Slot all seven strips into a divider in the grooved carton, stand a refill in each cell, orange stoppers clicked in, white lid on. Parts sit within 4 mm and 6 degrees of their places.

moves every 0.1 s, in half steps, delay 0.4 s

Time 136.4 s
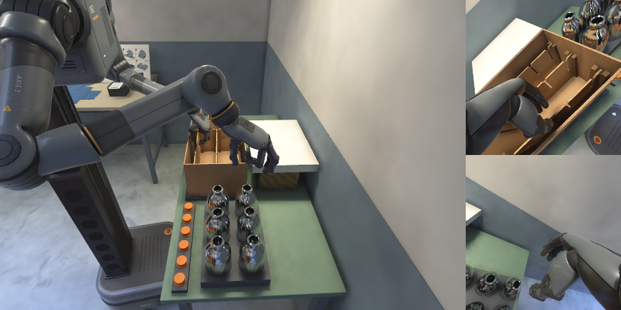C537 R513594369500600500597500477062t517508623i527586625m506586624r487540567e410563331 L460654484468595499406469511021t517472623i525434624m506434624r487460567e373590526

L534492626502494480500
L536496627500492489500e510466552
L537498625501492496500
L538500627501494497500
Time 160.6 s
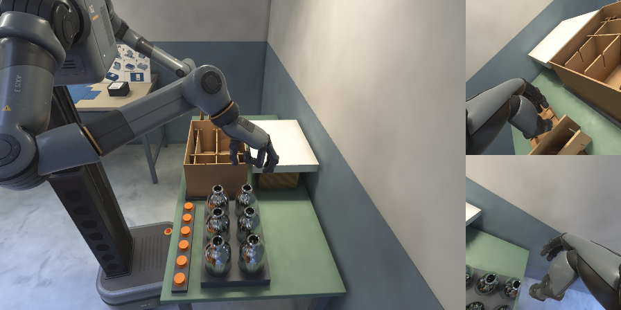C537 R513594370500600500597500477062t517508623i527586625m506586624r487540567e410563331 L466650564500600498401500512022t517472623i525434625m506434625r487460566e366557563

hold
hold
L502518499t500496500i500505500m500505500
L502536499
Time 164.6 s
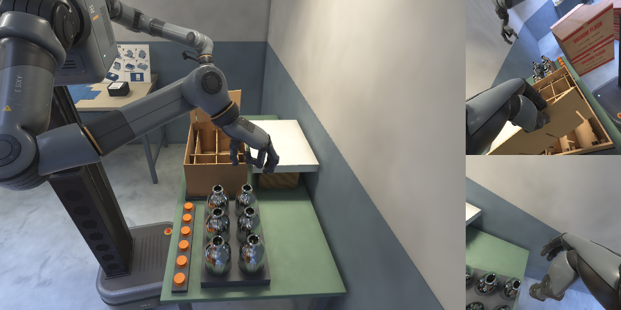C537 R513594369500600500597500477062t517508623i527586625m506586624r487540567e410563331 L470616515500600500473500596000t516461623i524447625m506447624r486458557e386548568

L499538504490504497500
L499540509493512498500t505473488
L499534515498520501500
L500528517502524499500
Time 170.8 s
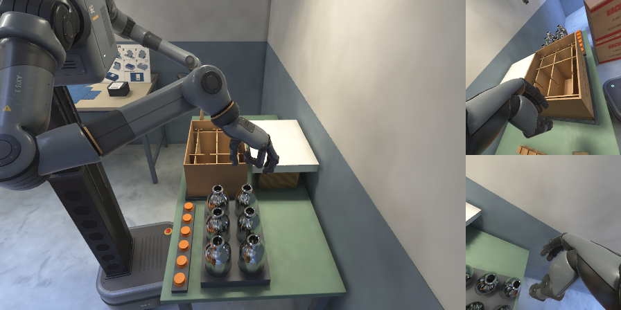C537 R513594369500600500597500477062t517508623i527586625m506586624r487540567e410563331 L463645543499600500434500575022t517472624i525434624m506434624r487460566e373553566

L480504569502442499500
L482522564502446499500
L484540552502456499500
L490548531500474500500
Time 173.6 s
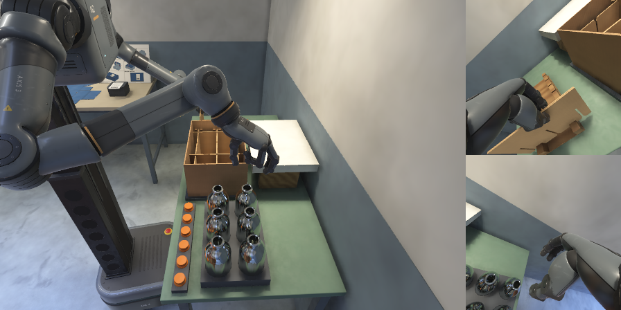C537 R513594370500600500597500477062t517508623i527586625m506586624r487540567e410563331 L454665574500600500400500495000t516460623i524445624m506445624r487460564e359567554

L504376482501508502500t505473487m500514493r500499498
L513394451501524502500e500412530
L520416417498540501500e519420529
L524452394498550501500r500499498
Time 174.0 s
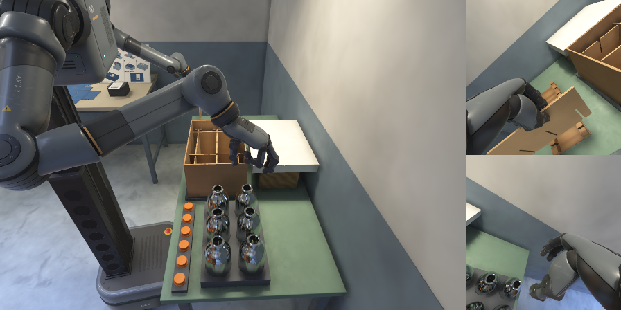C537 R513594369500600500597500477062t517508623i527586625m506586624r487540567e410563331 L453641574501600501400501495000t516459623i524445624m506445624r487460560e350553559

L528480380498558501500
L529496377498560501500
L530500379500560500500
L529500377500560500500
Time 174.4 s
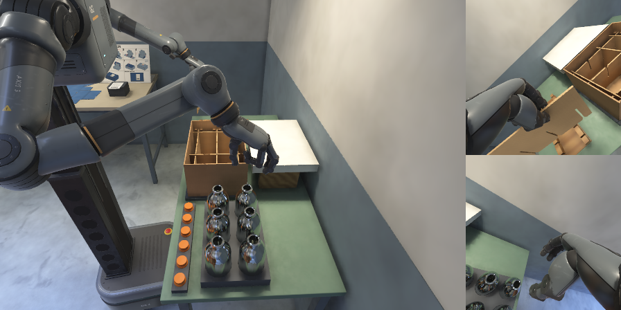C537 R513594370500600500597500477062t517508623i527586625m506586624r487540567e410563331 L456618564500600501401500511000t517459623i524445624m506445624r487459558e349535565

L527498378498560501500
L528498376498562501500
L529498377498560501500
L528498386498554501500
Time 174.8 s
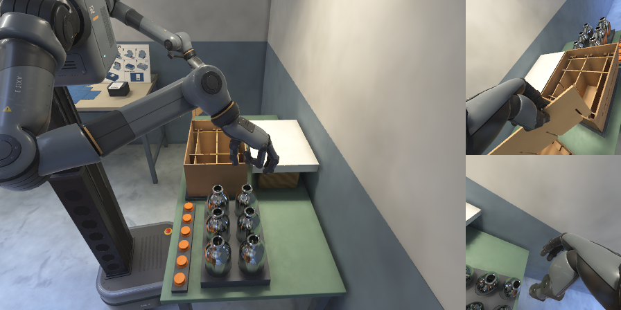C537 R513594369500600500597500477062t517508623i527586625m506586624r487540567e410563331 L462616538500600501415500552000t517459623i524445624m506445624r487458556e362533570

L524500405500546500500
L515500429499534498500
L509498454499522498500
L503498478498512501500
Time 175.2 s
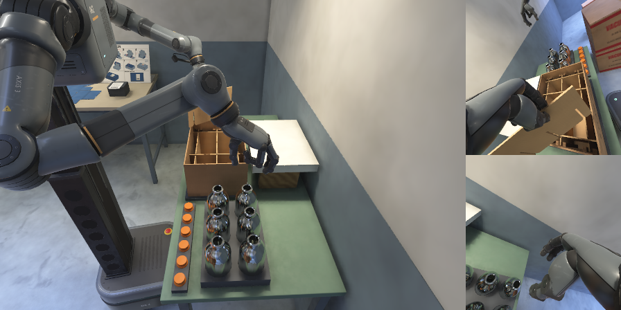C537 R513594370500600500597500477062t517508623i527586625m506586624r487540567e410563331 L467616511500600501446500584000t517459623i524445624m506445624r487458556e378547569

hold
hold
hold
L503500501497502497500
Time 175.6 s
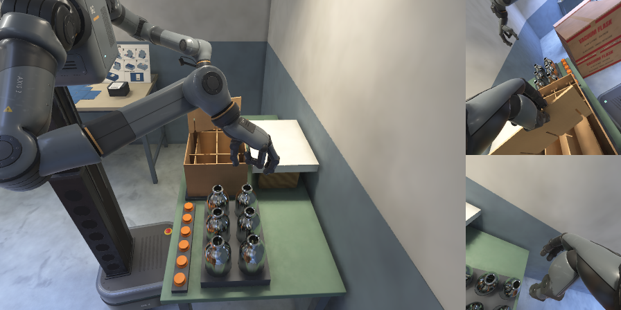C537 R513594369500600500597500477062t517508623i527586625m506586624r487540567e410563331 L471616495501600501471500596000t517459623i524445624m506445624r487458556e391556564

L503502503494506494500
L501522504494506494500
L499542504495506498500
L498542507497514499500
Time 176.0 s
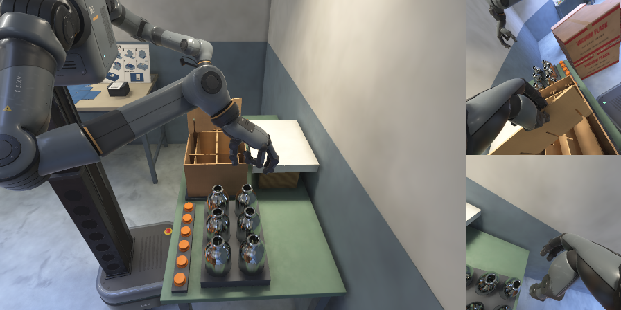C537 R513594370500600500597500477062t517508623i527586625m506586624r487540567e410563331 L471616494500600500473500596000t517459623i524445624m506445624r487458556e392556564

L501532508499522498500
L501526508500524500500
L498522507500522500500
L498516507500518500500
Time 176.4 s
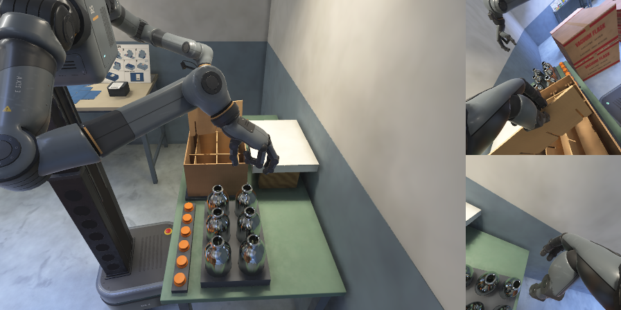C537 R513594369500600500597500477062t517508623i527586625m506586624r487540567e410563331 L472620495503600496477505597000t517459623i524445624m506445624r487458556e391558563

L499510504500512500500
hold
hold
hold
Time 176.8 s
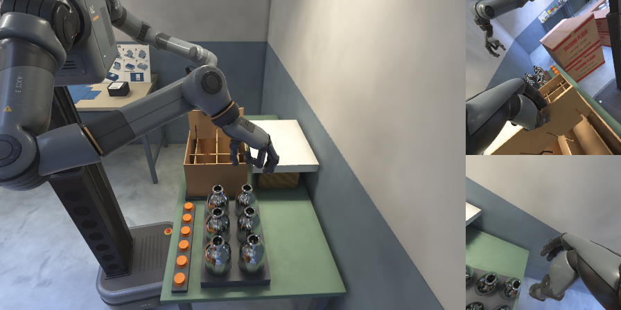C537 R513594369500600500597500477062t517508623i527586625m506586624r487540567e410563331 L472627496503600494493506600000t517459623i524445624m506445624r487458556e394560562

L501516502502502499500
L501534502
L500546500500502500500
L497552499
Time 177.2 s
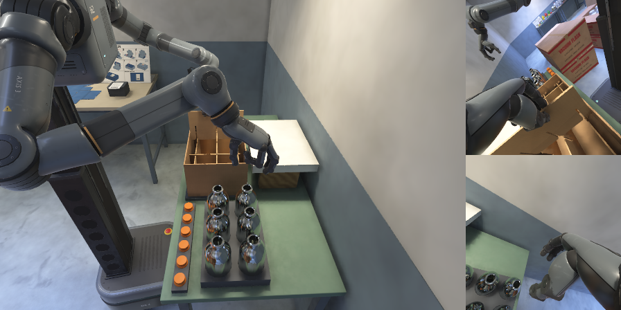C537 R513594370500600500597500477062t517508623i527586625m506586624r487540567e410563331 L472628497503600494499506600000t517459623i524445624m506445624r487458556e396560561

L500564500i499515494r500499500
L500574500
L500566500
L500558500
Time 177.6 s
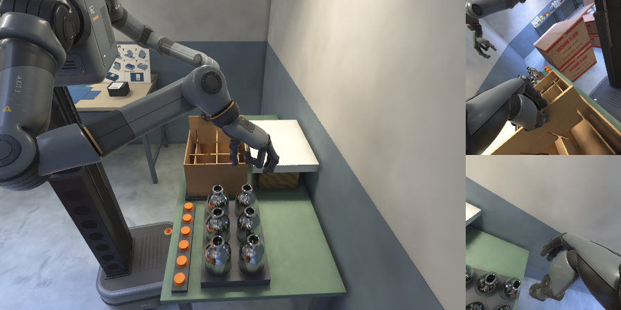C537 R513594369500600500597500477062t517508623i527586625m506586624r487540567e410563331 L472636497503600495500505600000t517459623i524445624m506445624r487458556e397562559

L500560500
L500566500
L499566498
L500562500500500500500
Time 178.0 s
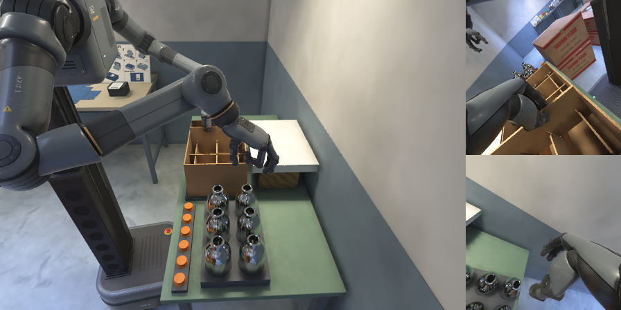C537 R513594369500600500597500477062t517508623i527586625m506586624r487540567e410563331 L471650497503600495500505600000t517459623i524445625m506445624r486457556e398568554

L500548500
L500534500
L500516500
L500504500
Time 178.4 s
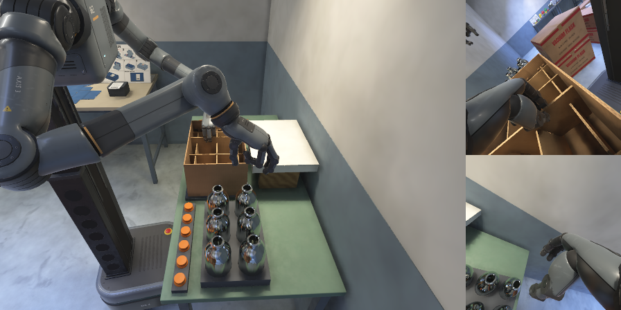C537 R513594370500600500597500477062t517508623i527586625m506586624r487540567e410563331 L471664497502600495500505600000t517459623i524445625m506445624r486457556e400574548

hold
Lt505474488i499516493
Lt503480492i499512495m500510495
Lt501493498i500504499m500504499
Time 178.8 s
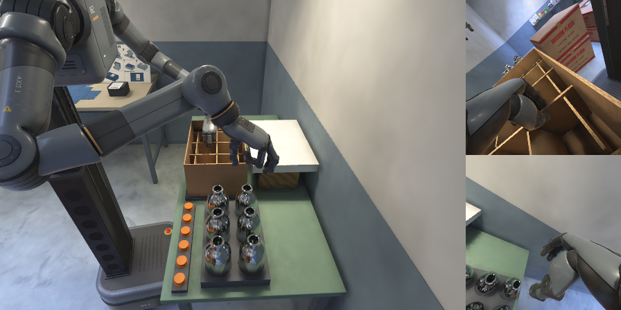C537 R513594369500600500597500477062t517508623i527586625m506586624r487540567e410563331 L471670497503600495500505600000t517459623i524445625m506445624r486457556e402576544

L498500501t500501500i500499500m500499500
Li500499500m500499500
Lt500501500i500498500m500498500
Lt500502500i500498500m500498500
Lt500505500i500495500m500495500r500501502
L500500500t500506500r500501505
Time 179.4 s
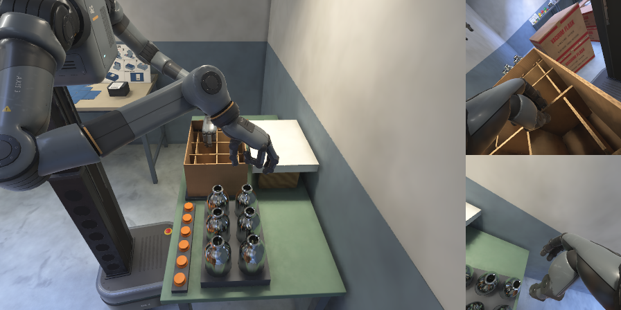C537 R513594369500600500597500477062t517508623i527586625m506586624r487540567e410563331 L471670497503600495500505600001t517462624i524443625m506444625r486457556e402576545

Lt500504500i500498500r500503506
Lr500502506
Lr500501505
L500496500t500503500i500498500m500498500
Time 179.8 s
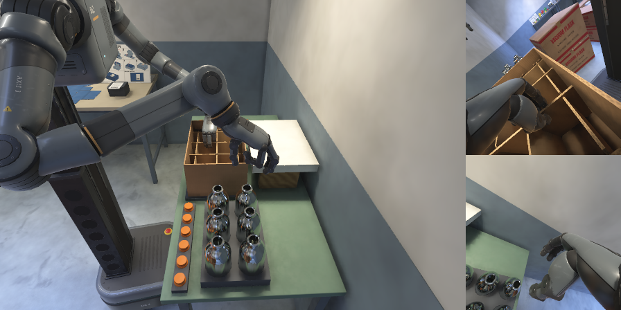C537 R513594369500600500597500477062t517508623i527586625m506586624r487540567e410563331 L471670497503600495500505600008t517465624i525440625m506440625r487458558e402576545

L501480496t500508500i501492500m500492500r500500502
L502462487500496500500t500513500i501487500m500487500
L511452454503490501500t500516500i502484500m500484500
L520448419503484503500t500518500i502483500m500483500
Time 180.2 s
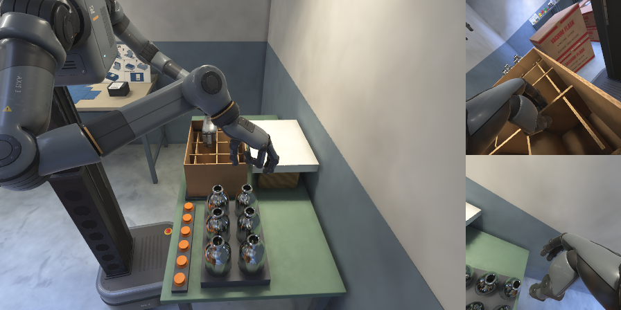C537 R513594369500600500597500477062t517508623i527586625m506586624r487540567e410563331 L471670497503600495500505600012t517468623i525439625m506439625r487460565e402576544

L527444395505478502500
L530444386505476502500
L527444378503474503500
L527448378503474501500
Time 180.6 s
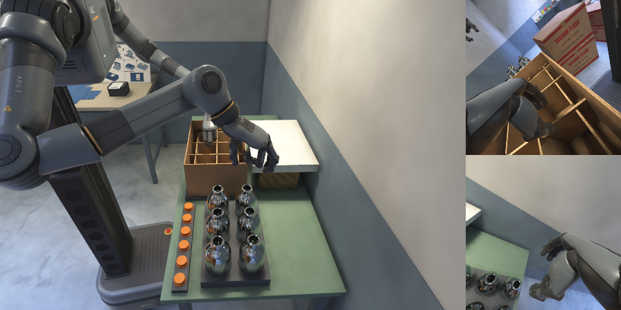C537 R513594370500600500597500477062t517508623i527586625m506586624r487540567e410563331 L473662490502600496495504600043t517483624i526423625m506423625r487460566e401575547

L530462379502474499500
L530476375502474499500
L531492370500472500500
L531502370500472500500
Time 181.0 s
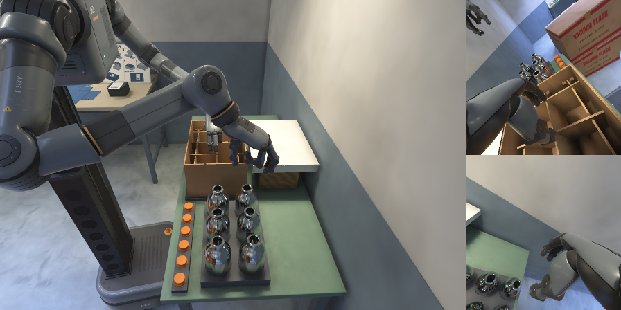C537 R513594369500600500597500477062t517508623i527586625m506586624r487540567e410563331 L479650465500600499477500597062t516493624i527414625m506414625r487460566e405578540

L528512382500474500500
L525516396499478498500
L518516424499484498500
L509512452499490498500
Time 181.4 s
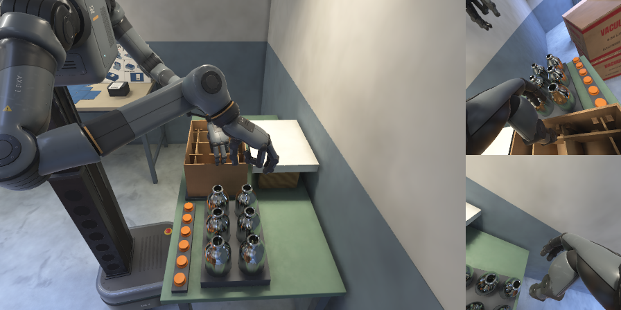C537 R513594370500600500597500477062t517508623i527586625m506586624r487540567e410563331 L485646438499600500458499591062t517493624i527414625m506414625r487460566e412584523

L503508480
hold
hold
hold
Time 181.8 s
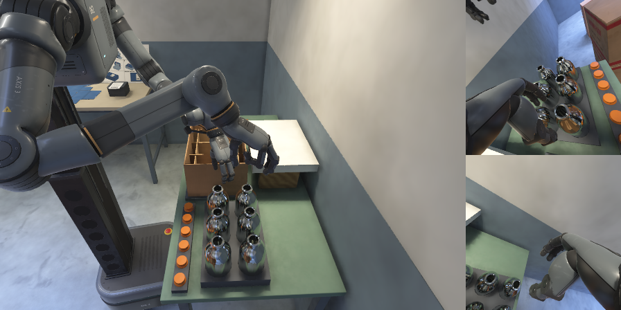C537 R513594369500600500597500477062t517508623i527586625m506586624r487540567e410563331 L490648418499600500446499584062t517493624i527414625m506414625r487460566e417586502

L491516493t500496500i500502500m500503500
L483532487t500493500i500505500m500505500
L480546486m500505500e499498490
L483554487499498498500t500495500i500505500m500505500e506494492
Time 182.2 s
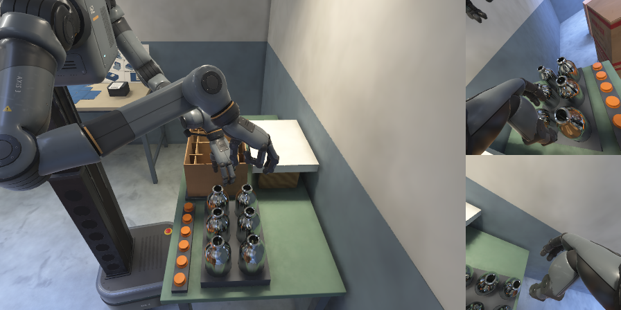C537 R513594370500600500597500477062t517508623i527586625m506586624r487540567e410563331 L491649416500600500445500584062t517493624i527414625m506414625r487460566e417586499

L491550493t500496500i500505500m500505500e513492493
L497538499500500500500i500505500m500505500e516492497
L501520502t500497500i500505500m500505500e510496499
Lt500496500i499505500m500505500e503498501
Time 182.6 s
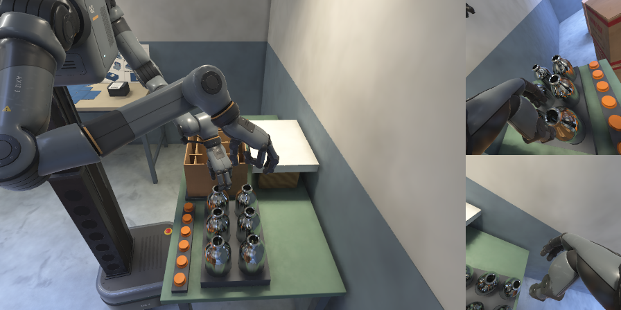C537 R513594369500600500597500477062t517508623i527586625m506586624r487540567e410563331 L487656414500600500445500583051t517487624i527419625m506419625r487460566e416586497

Lt500496500i499505500m500505500
Lt500496500i499505500m500505500
Lt500496500i499506500m500505500
L500500500t500501500i499506500m500500499
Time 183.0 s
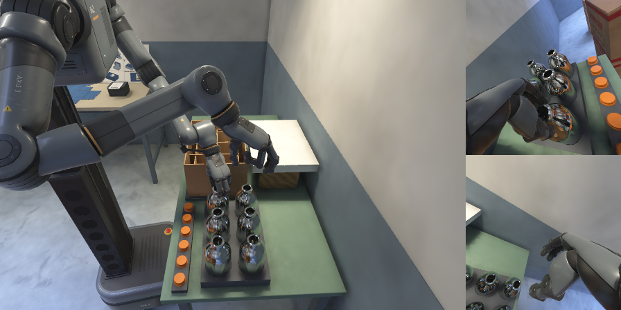C537 R513594369500600500597500477062t517508623i527586625m506586624r487540567e410563331 L487663413500600500445500583041t517483624i526425625m506425625r487460566e418584496

Lt501492499i500503499m500503499
Lt501482496i500506498m500507497r500500497
hold
Li499507498r500500497
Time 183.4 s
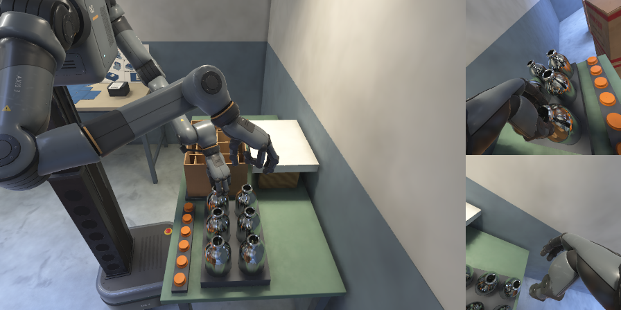C537 R513594369500600500597500477062t517508623i527586625m506586624r487540567e410563331 L487663413500600500445500583034t517481624i526430625m506430625r487460566e419584496

Li499509498m500509498r500500497
Lt502484497r500500497
L500496500r500500497
L500484500
L500466500t502482496m500509497r500499497
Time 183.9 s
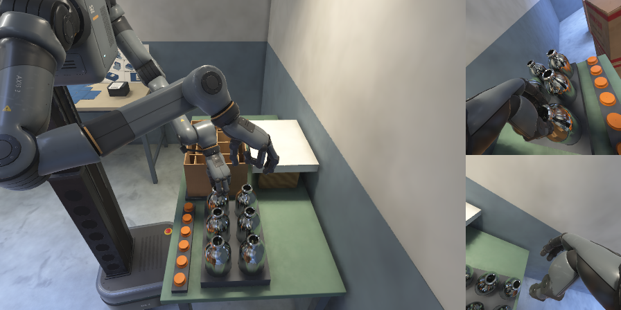C537 R513594369500600500597500477062t517508623i527586625m506586624r487540567e410563331 L487663413500600500445500583032t516478623i526430625m506430624r487460563e419584496

L500446500t502480496i499509498m500510497
L498428501t502478494i499510497m500511496
L498406501t502477494i499511497m500512496r500499499
L500390500
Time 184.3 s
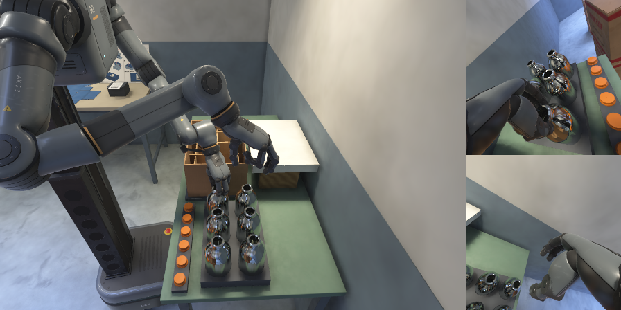C537 R513594369500600500597500477062t517508623i527586625m506586624r487540567e410563331 L487662413500600500445500583031t517479624i526431625m506431625r487460560e418584497

L501380502r500499499
L502374506500498500500r500499499
L501380527500492500500e528476543
L501390552500484500500e525474559
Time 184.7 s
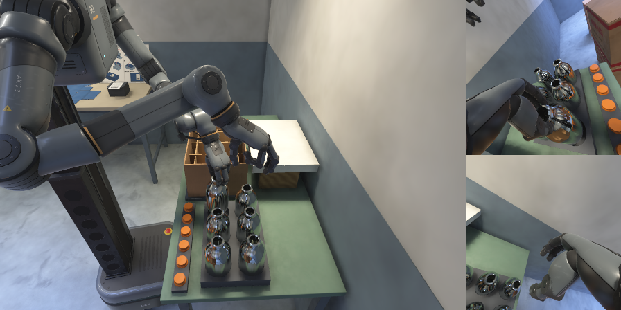C537 R513594369500600500597500477062t517508623i527586625m506586624r487540567e410563331 L486647413500600500445500583031t516478624i526431625m506430625r487459557e419584502

L505422585501474502500e488496555
L507450612501466502500e458512555
L506478625501462502500
L507492629500460500500
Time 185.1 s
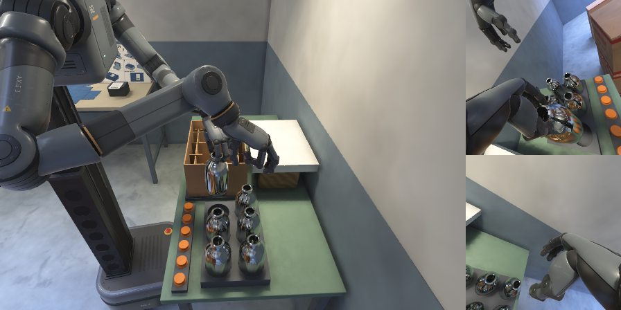C537 R513594369500600500597500477062t517508623i527586625m506586624r487540567e410563331 L487621415501600500442501582031t516478624i526431625m506430625r486457556e423581509

L508500626500460500500
L507500629503458501500
L506500627503460501500
L509500628500460500500
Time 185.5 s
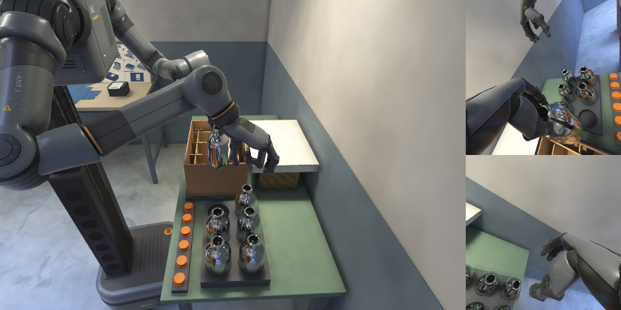C537 R513594369500600500597500477062t517508623i527586625m506586624r487540567e410563331 L488610437500600500425500566031t516478624i526431625m506430625r486457556e416582522

L509500628500460500500
L506498627503460501500
L504498615503464501500
L505500606502466499500
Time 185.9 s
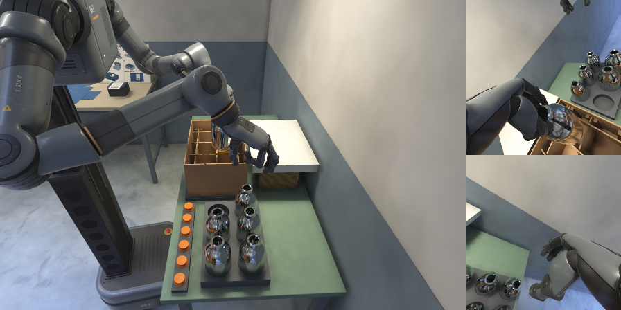C537 R513594369500600500597500477062t517508623i527586625m506586624r487540567e410563331 L490610465500600500409500541031t516478624i526431625m506430625r486457556e403583534

L507500587502472499500
L505498568500478500500
L502498548500484500500
L501500532502490499500e495494510
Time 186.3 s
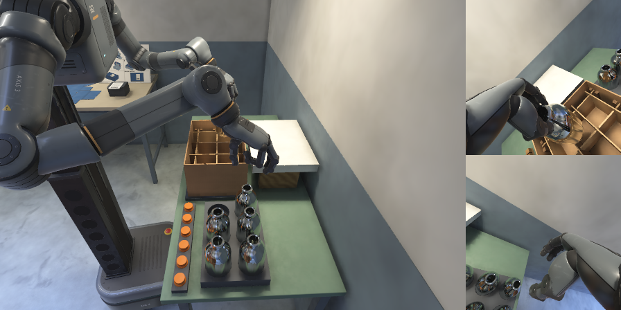C537 R513594370500600500597500477062t517508623i527586625m506586624r487540567e410563331 L492610492500600500401500513031t516478624i526431625m506430625r486457556e392582540

L502498516
hold
hold
hold
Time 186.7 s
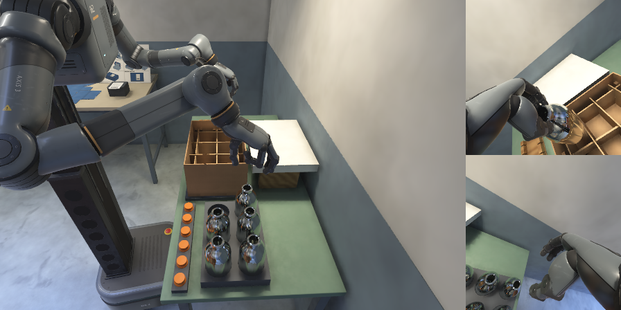C537 R513594370500600500597500477062t517508623i527586625m506586624r487540567e410563331 L493610507500600499400500496031t516478624i526431625m506430625r486457556e388581543

hold
L499516498501500502500
L499536498
L502558499503500501500
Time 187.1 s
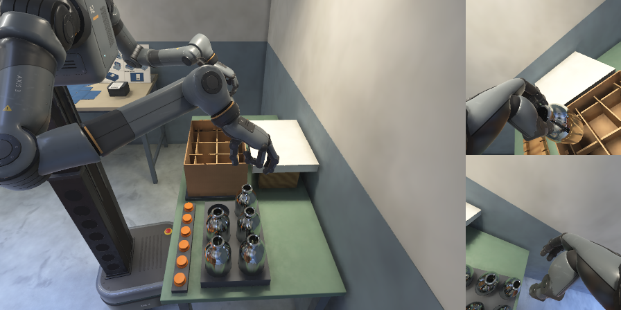C537 R513594370500600500597500477062t517508623i527586625m506586624r487540567e410563331 L493610510500600500400500494031t516478624i526431625m506430625r486457556e388580544

L502568499504500501500
L499570498
L499568498
L499570498
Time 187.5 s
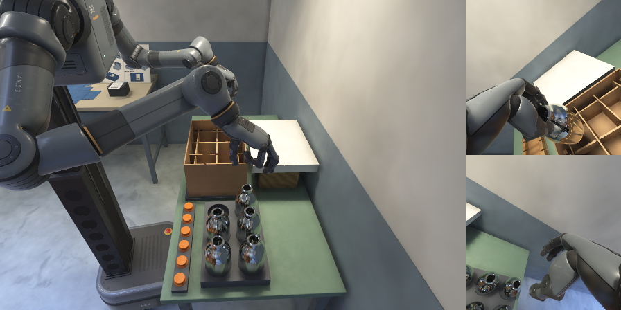C537 R513594369500600500597500477062t517508623i527586625m506586624r487540567e410563331 L493614509499600501400499494031t516478624i526431625m506430625r486457556e387581543

L500576500
L497588499
L498596501
L499588498e507512478
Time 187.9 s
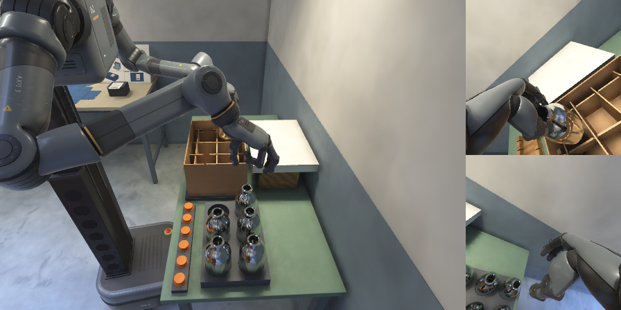C537 R513594370500600500597500477062t517508623i527586625m506586624r487540567e410563331 L493629509499600503400499494031t516478624i526431625m506430625r486457556e386583540

L499572498t504478494m500513495e510508481
L500552500
L498538501
L500528500
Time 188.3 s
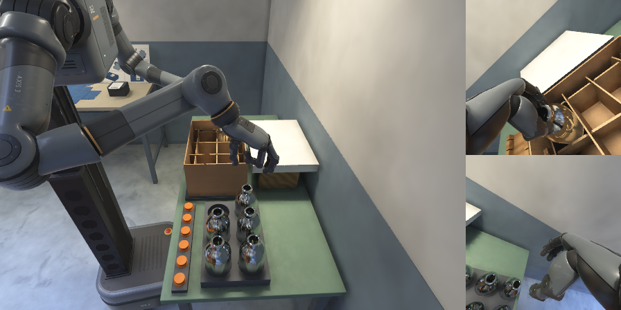C537 R513594370500600500597500477062t517508623i527586625m506586624r487540567e410563331 L493648509499600503400499494031t516478624i526431625m506430625r486457556e385586535

L499524498
hold
L498504501
Lt501477494
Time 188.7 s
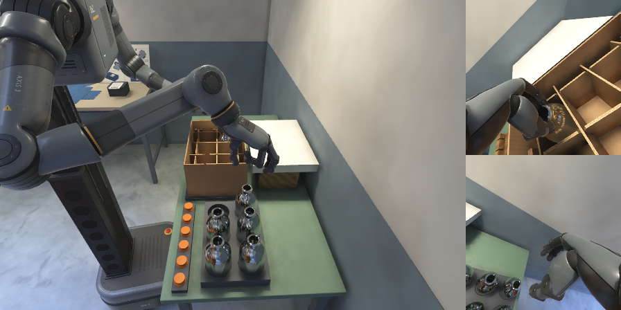C537 R513594370500600500597500477062t517508623i527586625m506586624r487540567e410563331 L493661509499600503400499494031t518478624i526431625m506431624r486457556e387588531

hold
L499506503t501483496i499508498m500509497
Lt501494499i500503499m500503499
Lt501500500i500499500m500499500
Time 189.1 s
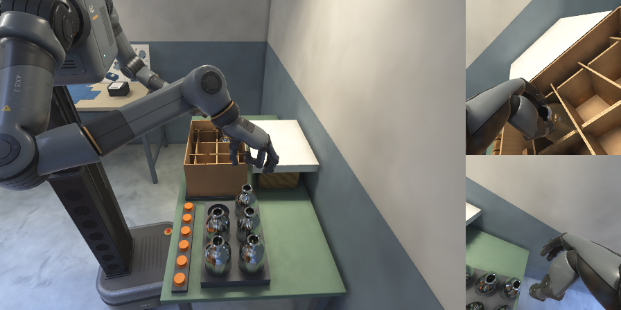C537 R513594369500600500597500477062t517508623i527586625m506586624r487540567e410563331 L493664508499600503400499494031t518478624i526431625m506431624r486457556e388588530

Lt501501500i500498500m500499500
Lt500501500i500498500m500498500
Lt500502500i500498500m500498500
Lt500505500i501494500m500494500r500501502
Lm500493500r500501505
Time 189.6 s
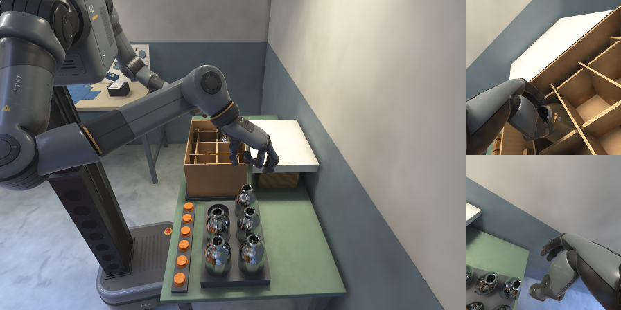C537 R513594369500600500597500477062t517508623i527586625m506586624r487540567e410563331 L493664508499600503400500494033t517480623i526430624m506430624r486457556e388588530

Lt499501500m500493501r500502507
Lm500495501r500502506
Lm500499500r500501505
Lm500501500
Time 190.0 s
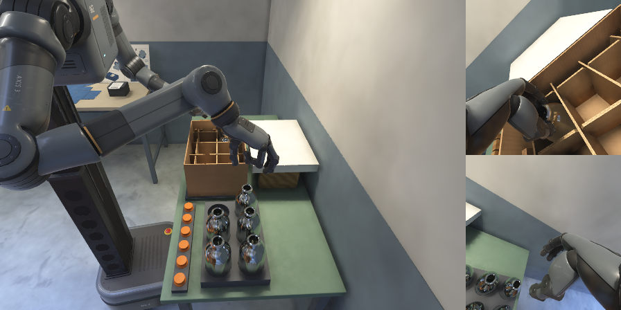C537 R513594369500600500597500477062t517508623i527586625m506586624r487540567e410563331 L493664509499600503400499494039t518483624i526427625m506428624r486458557e388588530

Lm500502500r500500502
hold
hold
hold
